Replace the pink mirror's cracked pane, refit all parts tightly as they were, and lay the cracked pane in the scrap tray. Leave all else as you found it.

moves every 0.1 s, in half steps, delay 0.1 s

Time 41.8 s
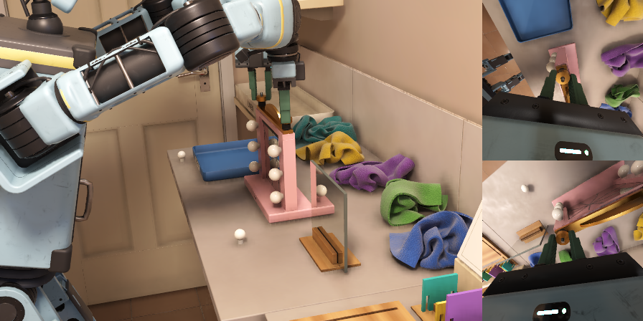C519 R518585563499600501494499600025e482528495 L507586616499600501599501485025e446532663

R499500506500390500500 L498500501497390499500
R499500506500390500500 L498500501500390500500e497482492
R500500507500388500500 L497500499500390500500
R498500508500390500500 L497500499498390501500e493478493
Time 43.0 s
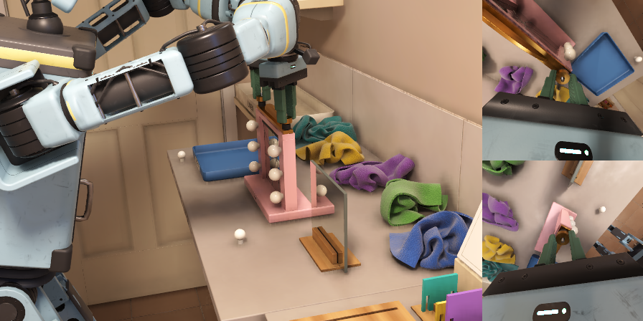C519 R519585563501600501455501411025e486538494 L507586617499600500421499562025e442519657

R494500509499390503500 L499500498497390499500
R493500507499390503500 L499500498499392498500
R493500507499388503500 L499500498500390500500
R493500507499390503500 L499500498500390500500
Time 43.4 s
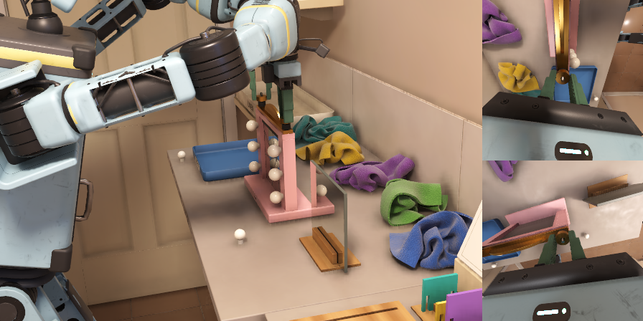C519 R519585563501600501526501404025e487540494 L507586617499600500400499494025e441515654

R493500507499404503500 L499500498499404498500
R494500506498444501500 L499500498499446498500
hold
hold
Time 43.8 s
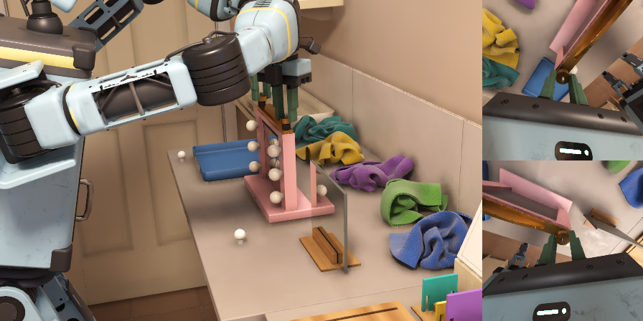C519 R519585563500600501573500432025e487542494 L506586617499600500419500442025e440511650

R494500506501500502511 L501500497499502498511
hold
hold
L499498503500500500500
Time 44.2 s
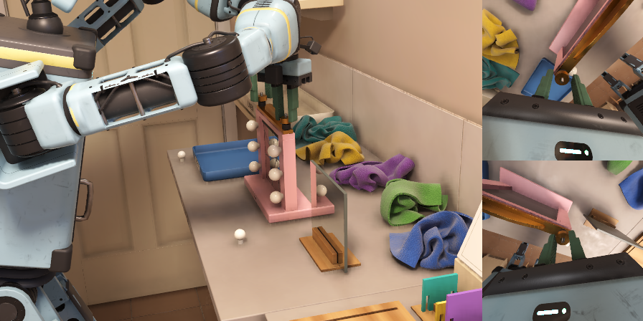C519 R519585563500600501574501432025e487542494 L507586616500600500419500442036e440511650

hold
L498500501
R500500500500502500500 L498502501500502500500
R502502499500534500500e497490499 L500502500500534500500
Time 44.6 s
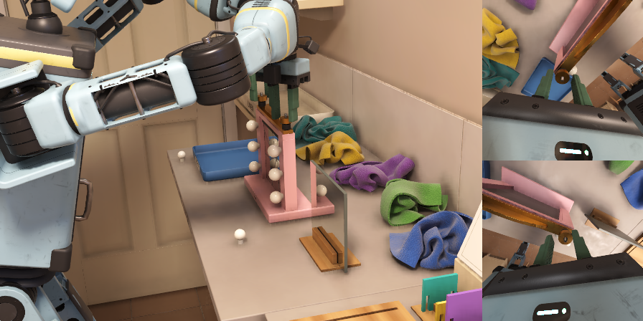C519 R518585564500600501574501432036e487542494 L506586616500600500418500442036e440511650

R500500500500578500500 L500500500500578500500e508528528
R500498500500604500500 L500500500500604500500
R500502500500610500500 L501502502500608500500
R500498500502612499500 L500498500502610499500
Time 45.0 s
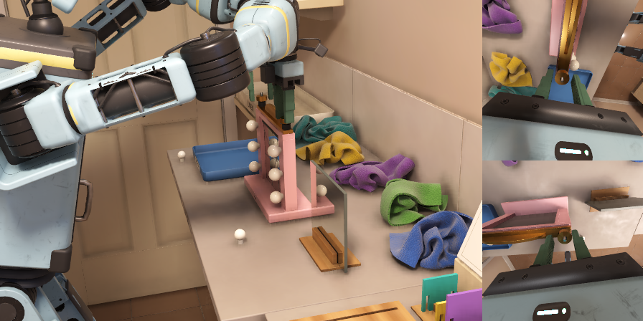C519 R518585564500600501523501403036e487541495 L506586616499600500400499498036e442516654

R499500498502610499500e495486496 L499500498502610499500
R499500498502608499500 L499500498500610500500
R500500500502610499500 L500500500500610500500
R500502500501612502500 L501502502500610500500
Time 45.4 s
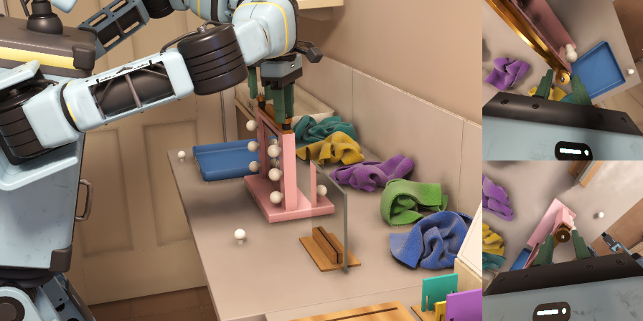C519 R518585563500600501435501424036e486538494 L506586616500600500439500580036e443522659

R502500499500610500500e496484500 L500500500500610500500e504518507
R502500499502610499500 L500500500502612499500
R500498500502610499500 L500500500502612499500
R500500500500610500500 L500502500500610500500
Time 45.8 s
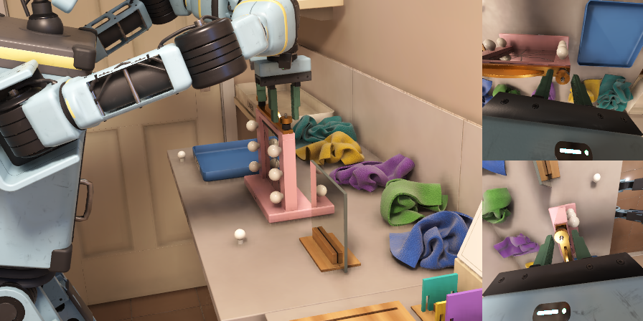C519 R518585563500600501401500487036e485535494 L506586616500600500509500600036e444525661

R500500500500612500500e495482503 L500500500500610500500e505516504
R500502500502610499500 L500500500500610500500
R500498500502610499500 L500500500500610500500
R500500500500612500500 L500502500500610500500
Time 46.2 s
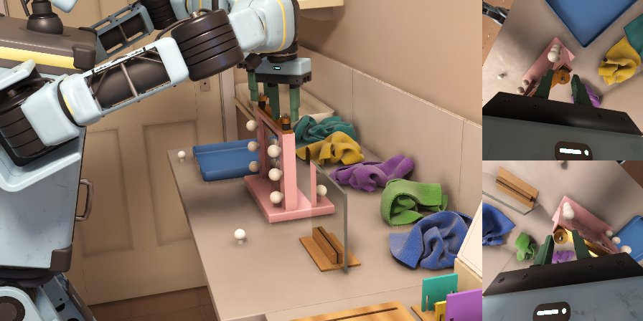C519 R518585563500600501424499565036e484532495 L506586616499600500580501560036e445530662

R500500500500610500500 L500500500500610500500e502510503
R500500500502610499500e492478503 L500500500502610499500
R501500497502610499500 L499500498502610499500
R500498500502608499500 L499500498500608500500e501508502
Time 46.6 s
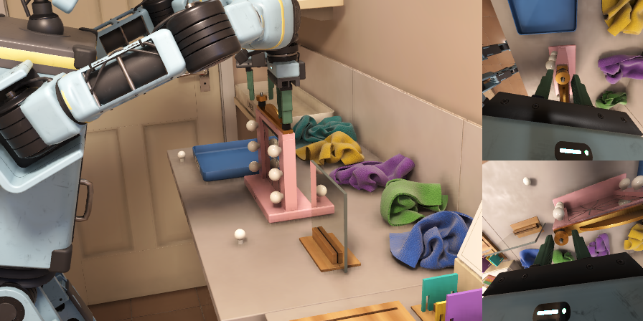C519 R518585564500600501499499600036e483529495 L507586616500600500598500481036e446533663

R500500500500606500500 L500500500500606500500
R500500500500606500500 L501500502500608500500
R500504500500608500500 L500504500500610500500e504512502
R502498499502610499500 L500498500500610500500
